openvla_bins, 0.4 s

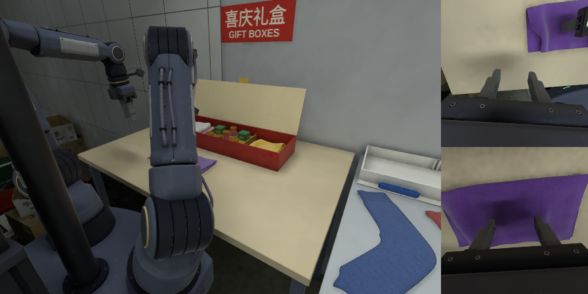R -152 18 862, 3 90 43, 81 23 -53, 66. L -345 -118 845, 9 87 49, 70 29 -65, 46. Base. Camera 433, -3 -90 -44

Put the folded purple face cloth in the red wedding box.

128 140 133 128 128 128 153 128 128 128 128 128 128 107 128 128 128
